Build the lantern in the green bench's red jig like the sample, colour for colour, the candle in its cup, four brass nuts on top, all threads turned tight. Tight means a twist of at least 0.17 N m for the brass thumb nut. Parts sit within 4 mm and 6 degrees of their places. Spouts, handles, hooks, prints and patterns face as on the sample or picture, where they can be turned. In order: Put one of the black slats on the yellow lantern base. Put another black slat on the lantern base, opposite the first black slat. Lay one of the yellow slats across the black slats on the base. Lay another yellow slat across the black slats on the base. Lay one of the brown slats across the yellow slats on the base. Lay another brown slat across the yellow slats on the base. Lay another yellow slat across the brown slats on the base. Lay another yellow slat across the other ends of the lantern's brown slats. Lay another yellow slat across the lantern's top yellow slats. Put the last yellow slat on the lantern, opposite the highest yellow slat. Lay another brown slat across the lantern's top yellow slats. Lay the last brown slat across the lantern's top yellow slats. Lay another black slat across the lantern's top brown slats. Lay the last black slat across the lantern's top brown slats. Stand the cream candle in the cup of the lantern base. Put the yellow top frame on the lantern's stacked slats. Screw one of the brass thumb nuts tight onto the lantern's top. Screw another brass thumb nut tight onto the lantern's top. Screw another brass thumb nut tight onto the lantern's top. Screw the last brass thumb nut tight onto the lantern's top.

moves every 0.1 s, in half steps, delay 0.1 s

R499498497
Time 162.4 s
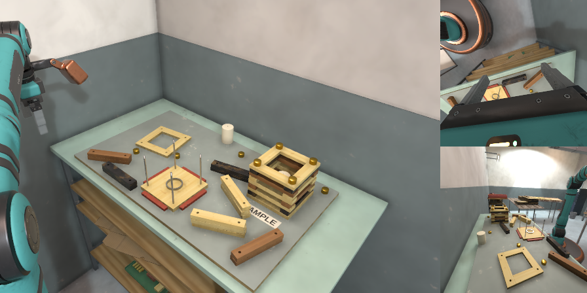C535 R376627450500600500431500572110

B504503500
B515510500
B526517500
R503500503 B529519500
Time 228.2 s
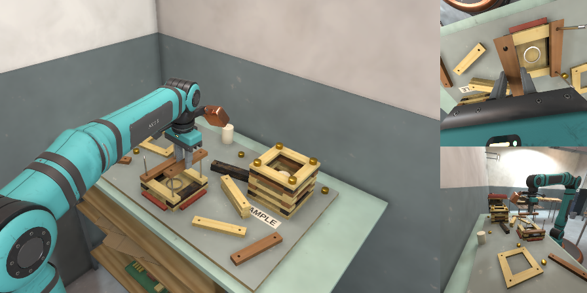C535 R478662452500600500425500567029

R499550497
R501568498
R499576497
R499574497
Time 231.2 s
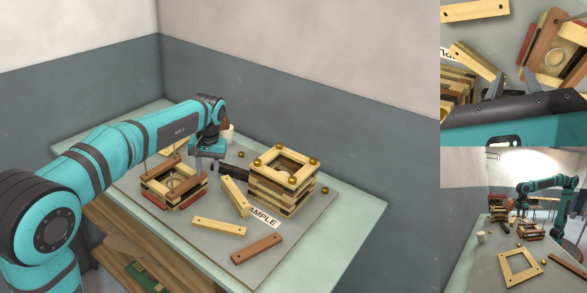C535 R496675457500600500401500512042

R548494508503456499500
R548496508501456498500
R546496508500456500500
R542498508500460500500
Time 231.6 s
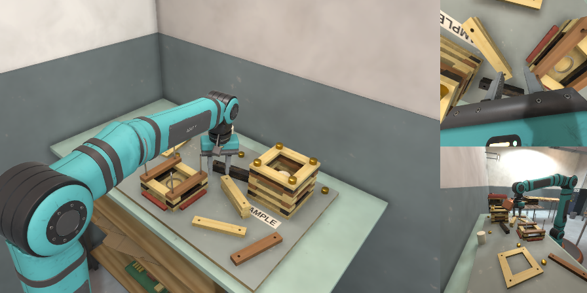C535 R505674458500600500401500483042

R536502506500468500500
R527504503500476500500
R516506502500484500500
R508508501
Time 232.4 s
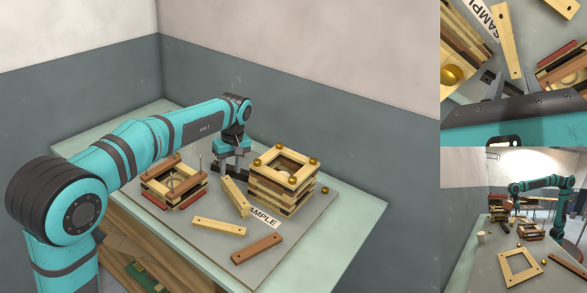C535 R513676460500600500409500459042

hold
R501514498
R499532497
R499550497
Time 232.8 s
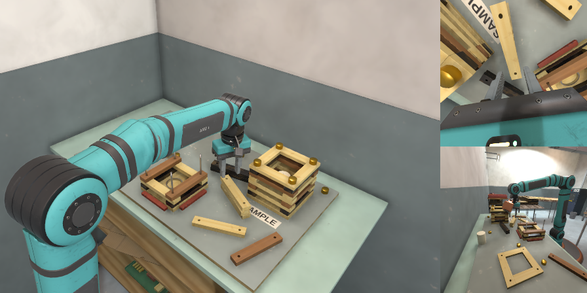C535 R513677460500600500409500459042

R499556497
R501546496
R501532498
R499514497
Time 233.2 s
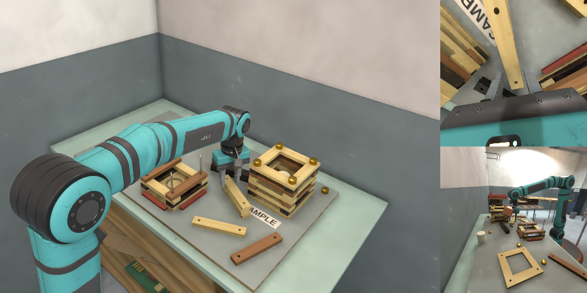C535 R514688460500600500409500459042

hold
hold
R501498498500500500494
R501498498
hold
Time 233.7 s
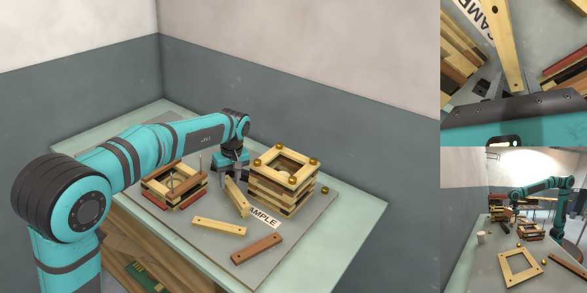C535 R514688460500600500409500459036

R499496497500500500494
hold
R499498497501500498494
hold
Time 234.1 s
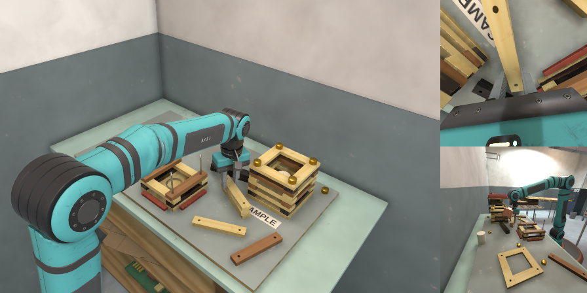C535 R514688460500600500409499459030

R499498497500500500494
hold
hold
R501482498
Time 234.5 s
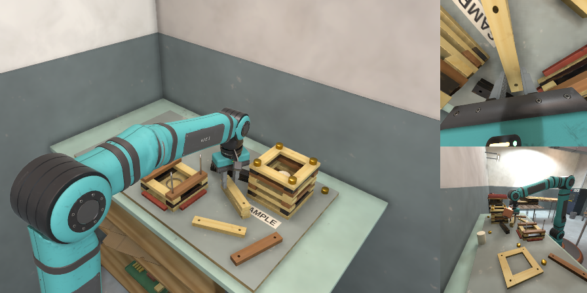C535 R513688460500600500409500459028

R498462499
R496428501502498501500
R488400504500496500500
R474386512500492500500
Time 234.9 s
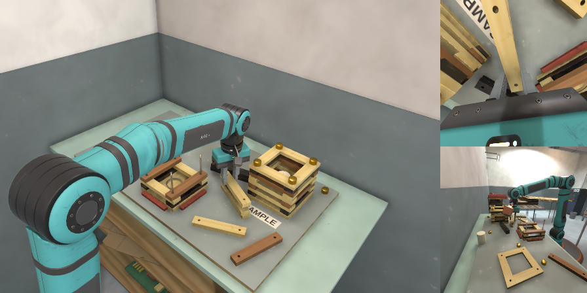C535 R513680460500600500409500458028

R457386521500488500500
R434402532500482500500
R416418540500476500500
R402442550500472500500
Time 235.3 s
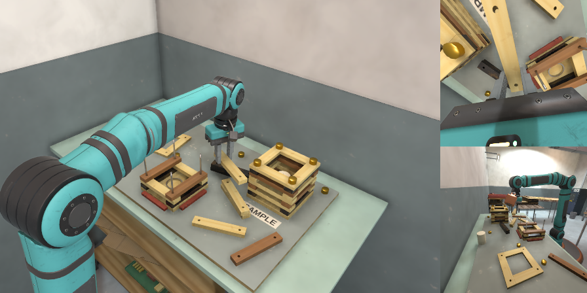C535 R506663464500600500412500452028

R394458554500470500500
R391474555500470500500
R394484554501470503500
R405494547501472503500
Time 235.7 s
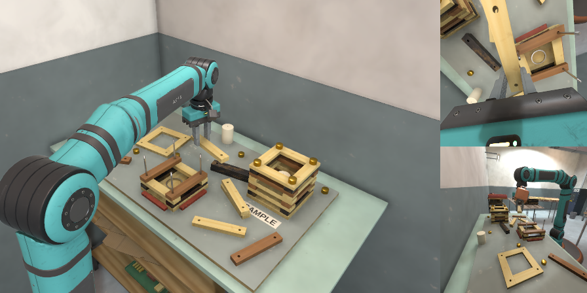C535 R488654474501600500423501437028

R420502540501476503500
R441512528500484500500
R462520516500490500500
R481518506
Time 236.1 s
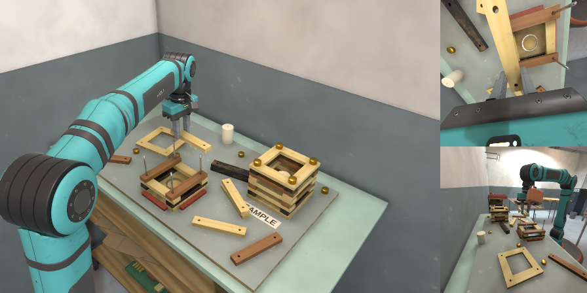C535 R472655482500600500434500425028

R494512500
R498504499
hold
hold
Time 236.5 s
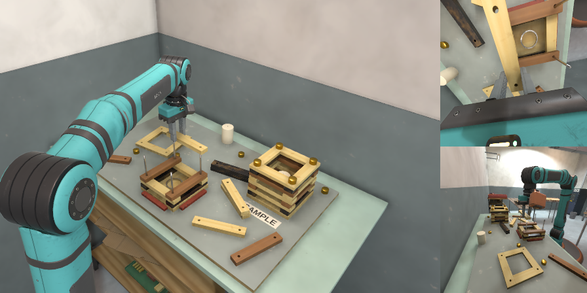C535 R470658483500600500435500424028

hold
hold
R501504496
R501512498
R501518498
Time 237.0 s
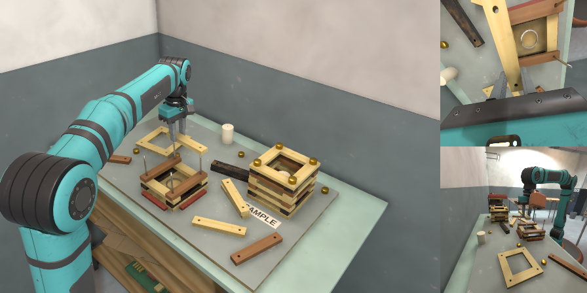C535 R470659483500600500435500424028

R499522497
R499536496
R499550496
R501566498
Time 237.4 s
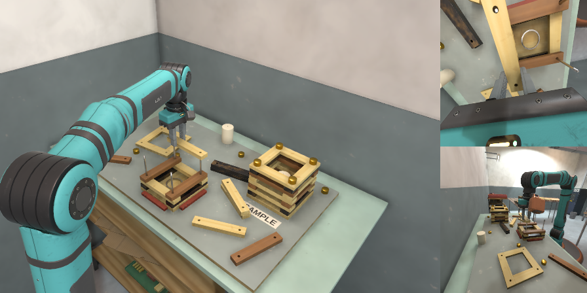C535 R470664483500600500435500424028

R501574498
R499568497
R499552497
R499532497
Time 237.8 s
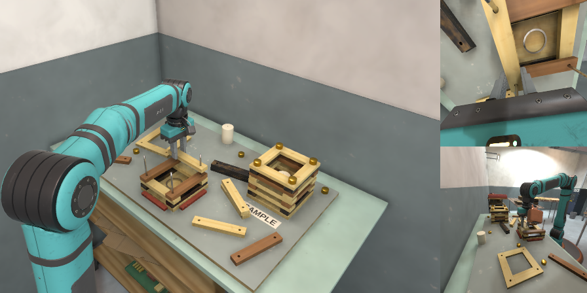C535 R470677483500600500435500424028

R501518496
hold
R501500498
hold
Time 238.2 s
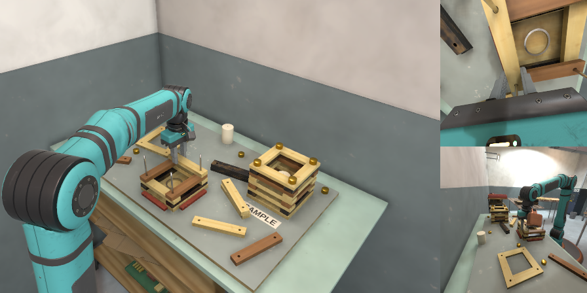C535 R470681483500600500435500424028

hold
R499498497500500500513
hold
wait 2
R501488498
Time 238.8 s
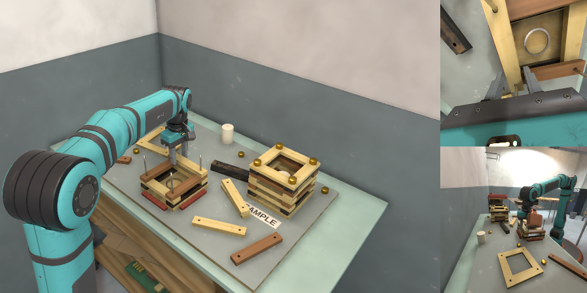C535 R470681483500600500435500424041

R501474498
R509446493502502501500
R520418486502506501500
R544404473500514500500
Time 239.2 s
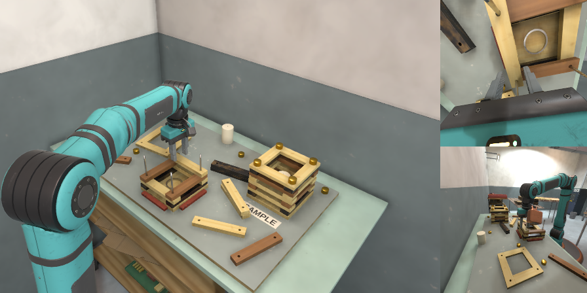C535 R471675483500600500434500425041

R569410461500522500500
R592430450500530500500
R605448442500534500500
R612468440500536500500
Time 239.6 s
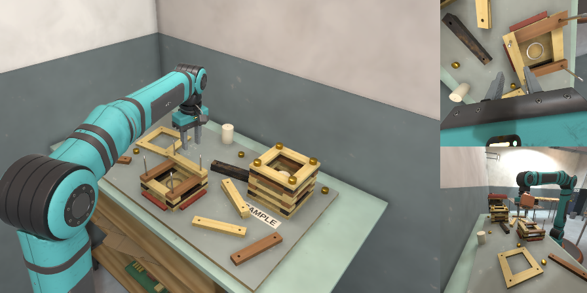C535 R484660476499600500424500435041

R615484439498536499500
R611510439499534497500
R600540444499532497500
R580568454501526498500
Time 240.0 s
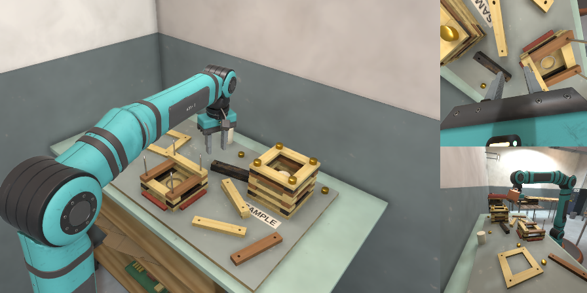C535 R504659465499600500411499454041

R556588469501518498500
R532586482
R514572490498504499500
R504550495
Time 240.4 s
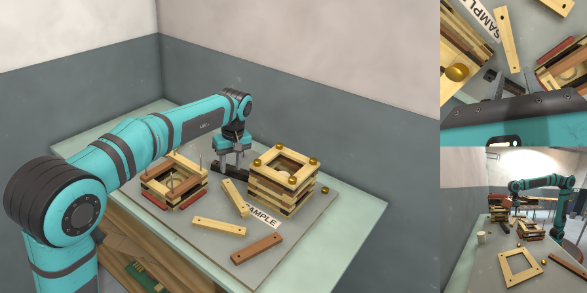C535 R514675460500600500407500463041

R499530497
R499512497
R499502497
hold
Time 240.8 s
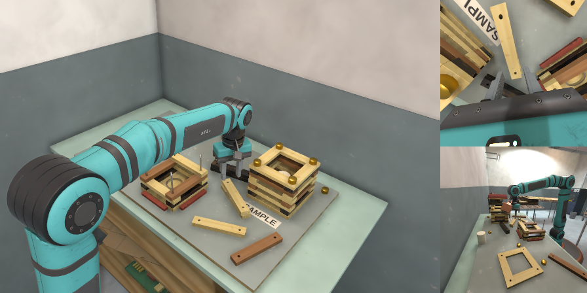C535 R514679460500600500407499464041

hold
R496506505
R493514513
R493534513
R495546507501498498500
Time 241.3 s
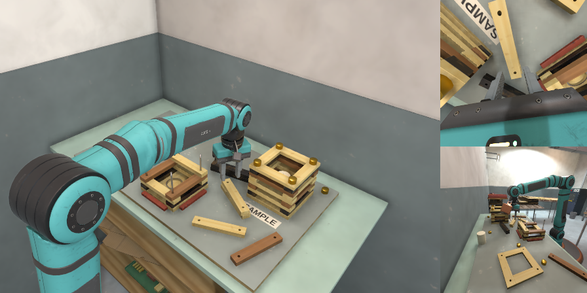C535 R514682461500600500407500464041

R497548501
R498540499
R500528500502500501500
R500518500
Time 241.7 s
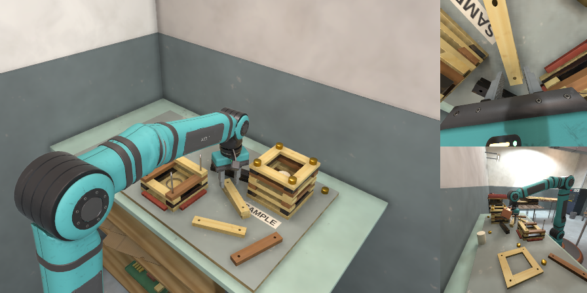C535 R513691462500600500407500463041

R501510498
R499504497
hold
R499496497500500500494
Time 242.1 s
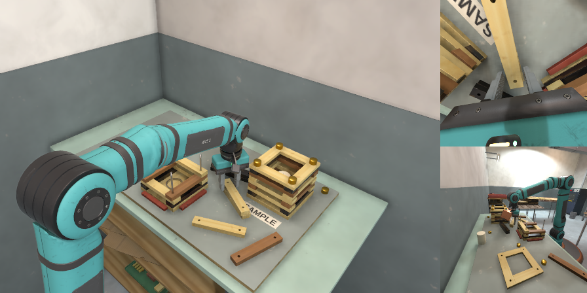C535 R513692462500600500407500463041

hold
R501498498500500500494
hold
R499498497500500500494
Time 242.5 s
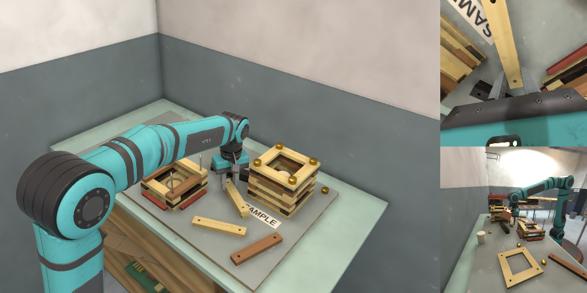C535 R513692462500600500407500463031

hold
hold
hold
R500482500500500500494
R500462500
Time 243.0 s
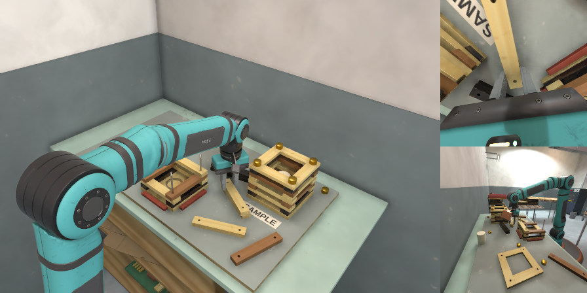C535 R513692462500600500407500463029

R498430499
R494404498
R484386497500496500500
R472380496500494500500
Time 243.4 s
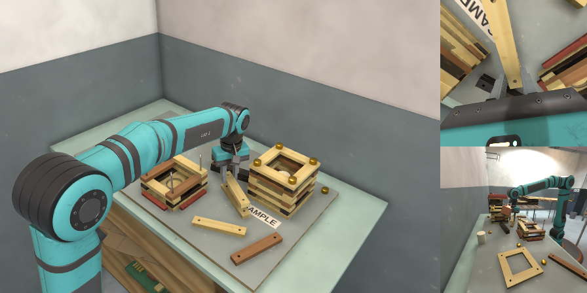C535 R513682462500600500407500463028

R453386496500490500500
R433398497500486500500
R412420496500482500500
R396442495500478500500
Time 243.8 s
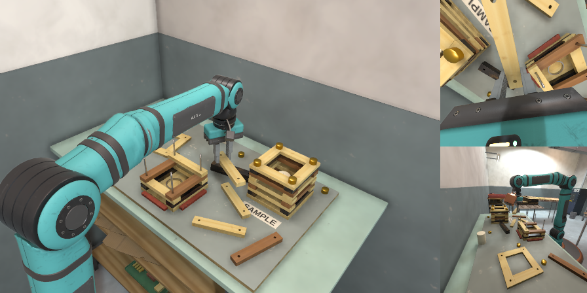C535 R503660462500600500410500456028

R383466495499476502500
R377480495499474502500
R376494496499474502500
R377500495500474500500
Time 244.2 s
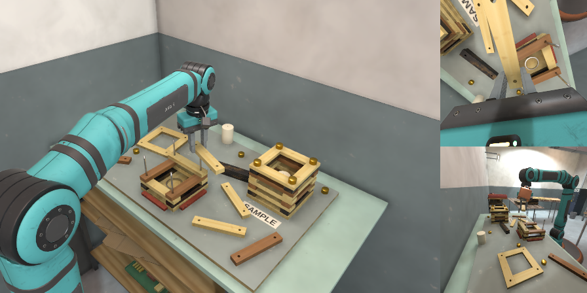C535 R485654462500600500417500445028

R377504495499474502500
R381504494499474502500
R394506494501478503500
R410508496501482503500
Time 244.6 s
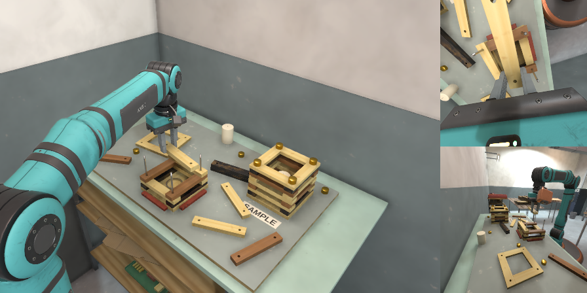C535 R463654461501600500427500432028

R432508495501486503500
R452510498500490500500
R475510498500494500500
R490510499
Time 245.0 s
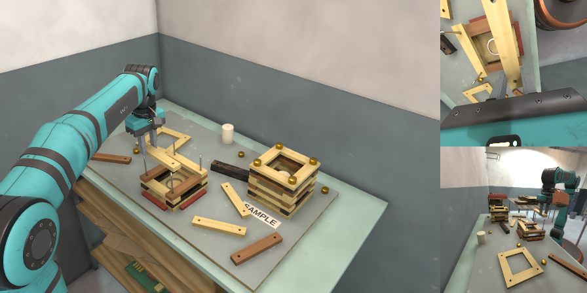C535 R449656461500600500434500425028

hold
hold
hold
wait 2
R499504497
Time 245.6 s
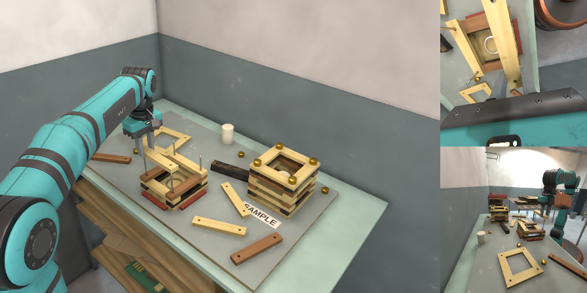C535 R448658461500600500435500424028

R499512497
R499518497
R501522496
R501536496
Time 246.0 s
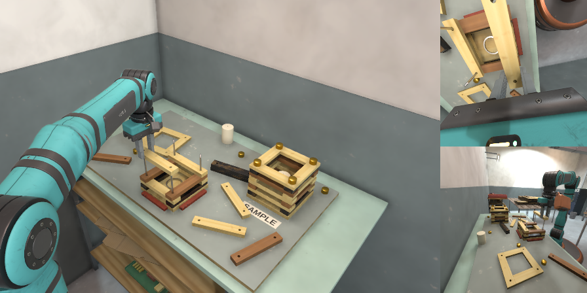C535 R448660461500600500435500424028

R501552496
R499568497
R499576497
R499566497
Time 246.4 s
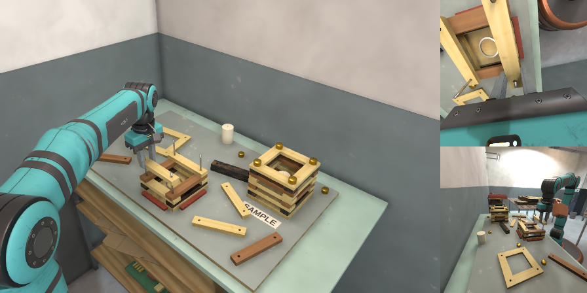C535 R448671461500600500435500424028

R501550498
R499532497
R499518497
R499508496
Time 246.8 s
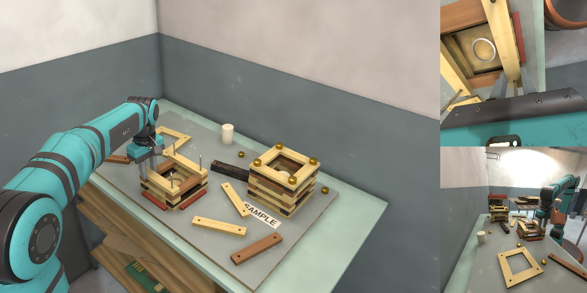C535 R448680461500600500435500424028

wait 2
R501498498
hold
R501498498500500500513
hold
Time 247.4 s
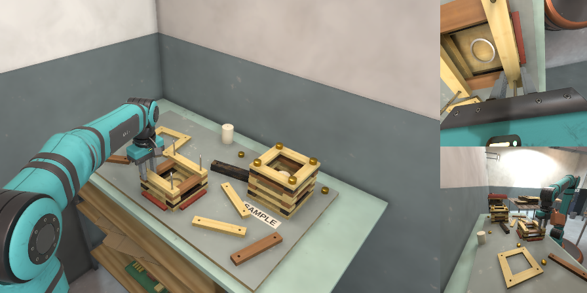C535 R448681461500600500435500424028

hold
hold
R499494497
R499482497
R501466498
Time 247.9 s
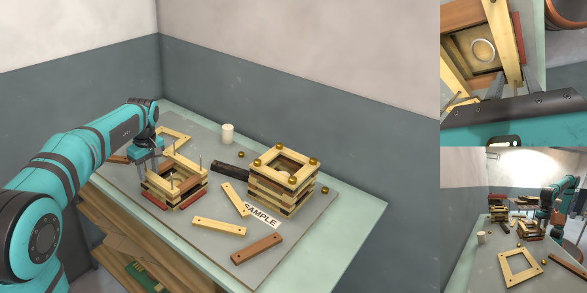C535 R448681461500600500435500424041

R508436494
R520412492500502500500
R544404484500508500500
R570414476500512500500
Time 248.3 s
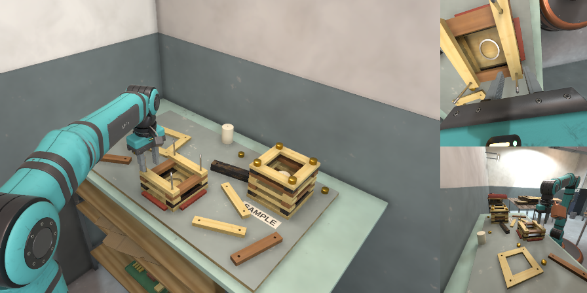C535 R450669460500600500434500424041

R594438469500516500500
R608462466500518500500
R615484462500518500500
R618498461499518497500
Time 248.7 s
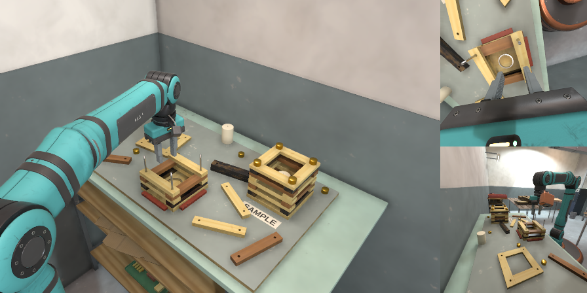C535 R467659455499600501427500432041

R618506461499520497500
R617510463499520497500
R618514461501520498500
R618518461501518498500
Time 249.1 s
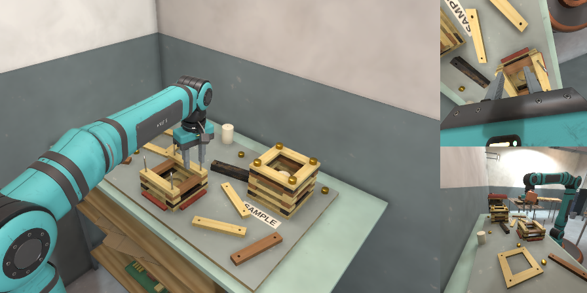C535 R488660449499600500419500441041

R615524462501518498500
R613532464498518499500
R608546466498518499500
R598560469499516497500
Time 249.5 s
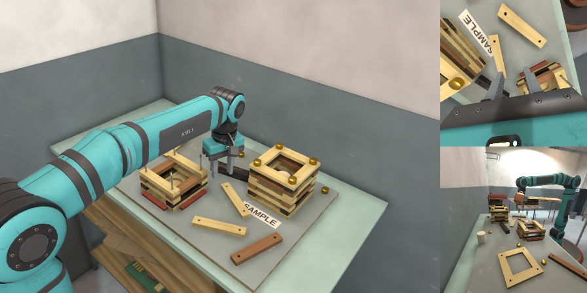C535 R509664442499600501413499451041

R576572476499512497500
R553574481499508497500
R529566489501506498500
R513552494
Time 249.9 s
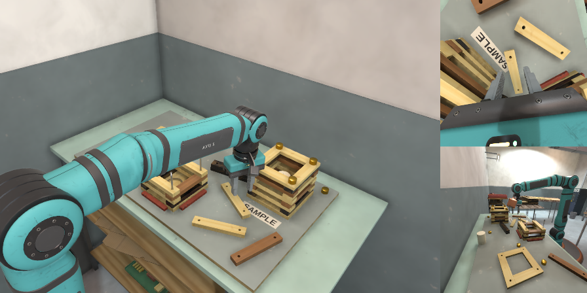C535 R523677438499600500410499457041

R503530497
R499518497
hold
hold
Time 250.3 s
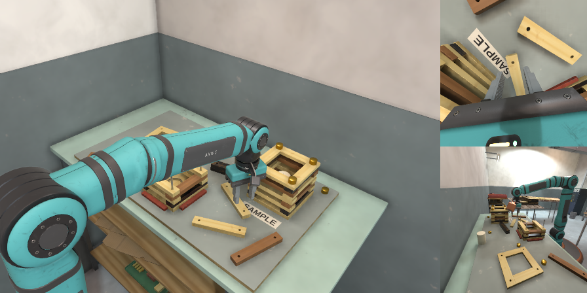C535 R524683438500600500409500458041

hold
R500516500
R500534500
R500552500
R499554497
